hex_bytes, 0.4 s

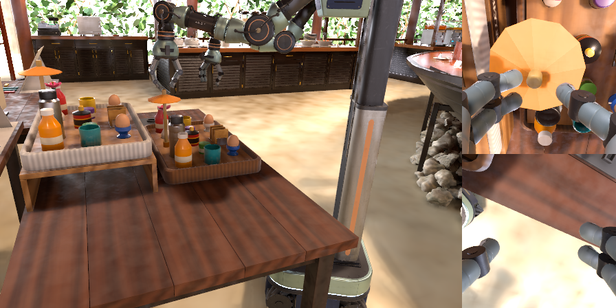R -91 287 1673, -10 99 4, -78 -10 62, 71, tips 0 -45 145, 12 44 146, -12 44 147. L -227 224 1227, -5 100 0, 94 5 34, 30, tips 0 24 146, 12 -23 147, -12 -23 146. Base. Camera 1259, 1 37 93, 100 -3 0

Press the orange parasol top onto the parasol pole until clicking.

8008008008008008006E88008008008008008008008008006D1A276E29D19107FBC28800800800800800800800800800800800800
